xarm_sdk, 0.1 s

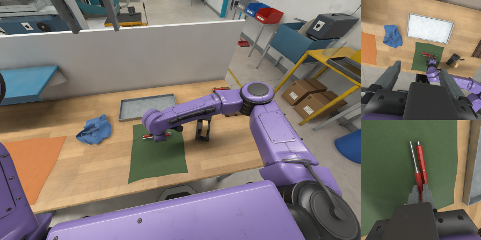R 423 32 22, 25 0 -97, 97 1 25, 12. L 545 144 457, 0 0 -100, 0 -100 0, 94. Base. Head -10 55. Camera 121 -12 576, 56 -10 -82, -17 -98 0
right.set_servo_cartesian([422.9, 31.8, 22.0, 165.4, 0.1, 90.3])
right.set_gripper_position(107)
left.set_servo_cartesian([544.8, 143.7, 457.4, 180.0, 0.0, 0.0])
left.set_gripper_position(850)
base.move(0.0, 0.0, 0.0)
head.move(-9.9, 55.0)

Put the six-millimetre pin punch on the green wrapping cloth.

right.set_servo_cartesian([423.0, 31.8, 21.9, 165.5, 0.1, 90.3])
right.set_gripper_position(243)
left.set_servo_cartesian([544.7, 143.7, 457.5, 180.0, 0.0, 0.0])
